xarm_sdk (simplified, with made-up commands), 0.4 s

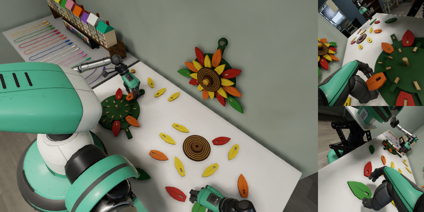R 283 -425 58, -1 0 -100, -11 99 0, 55, tips 15 11 124, 23 82 125, 7 82 125, -10 40 66, -21 39 60. L 463 223 53, 0 0 -100, -7 100 0, 38, tips 15 -18 124, 24 -71 125, 6 -71 125, -10 -43 56, -22 -42 51. Base. Camera 85 -392 855, 43 44 -79, 71 -70 0
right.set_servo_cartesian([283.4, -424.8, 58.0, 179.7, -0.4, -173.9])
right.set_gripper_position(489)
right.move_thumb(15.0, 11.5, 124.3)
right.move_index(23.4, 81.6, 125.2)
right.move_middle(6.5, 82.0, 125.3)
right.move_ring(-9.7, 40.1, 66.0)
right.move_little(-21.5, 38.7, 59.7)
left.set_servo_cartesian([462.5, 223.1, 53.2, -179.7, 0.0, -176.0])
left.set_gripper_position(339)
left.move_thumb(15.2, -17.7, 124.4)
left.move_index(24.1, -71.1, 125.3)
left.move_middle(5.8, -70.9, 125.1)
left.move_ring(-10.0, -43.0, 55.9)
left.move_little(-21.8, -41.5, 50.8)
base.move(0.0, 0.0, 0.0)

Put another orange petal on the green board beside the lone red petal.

right.set_servo_cartesian([283.7, -425.8, 52.7, 179.8, -0.4, -173.9])
right.set_gripper_position(524)
right.move_thumb(15.0, 9.5, 124.3)
right.move_index(23.4, 83.5, 125.2)
right.move_middle(6.5, 84.0, 125.3)
right.move_ring(-9.8, 40.2, 66.1)
right.move_little(-21.3, 38.6, 59.7)
left.set_servo_cartesian([463.2, 225.1, 47.9, -179.2, 0.1, -176.0])
left.set_gripper_position(207)
left.move_thumb(16.4, -28.9, 123.1)
left.move_index(22.7, -65.4, 124.1)
left.move_middle(6.3, -65.5, 123.9)
left.move_ring(-10.1, -43.2, 55.7)
left.move_little(-21.4, -41.5, 50.8)
base.move(0.0, -0.2, 0.0)
